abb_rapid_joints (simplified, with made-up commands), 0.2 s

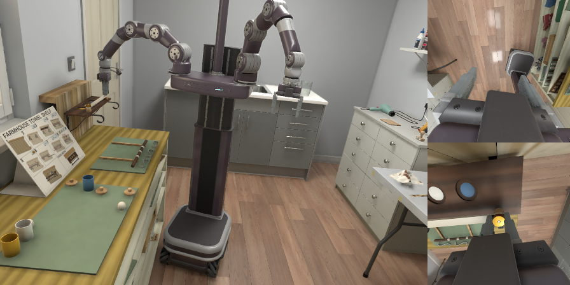R joints 98 56 21 59 0 44 -28, -10 -691 261, 0 0 -100, -94 -33 0, 25. L joints 39 9 34 97 0 40 -39, 337 414 405, 0 0 -100, 0 -100 0, 94. Torso joints 922. Base. Camera 1672 399 739, -91 -20 -37, -25 96 10
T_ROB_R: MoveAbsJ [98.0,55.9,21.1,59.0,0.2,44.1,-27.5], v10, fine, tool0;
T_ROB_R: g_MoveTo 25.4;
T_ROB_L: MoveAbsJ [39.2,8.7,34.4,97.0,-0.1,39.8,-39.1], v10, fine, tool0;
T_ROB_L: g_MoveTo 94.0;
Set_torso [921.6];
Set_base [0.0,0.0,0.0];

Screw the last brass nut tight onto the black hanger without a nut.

T_ROB_R: MoveAbsJ [98.1,55.9,21.1,59.0,0.3,44.0,-1.7], v10, fine, tool0;
T_ROB_R: g_MoveTo 19.5;
Set_base [0.1,0.0,0.0];
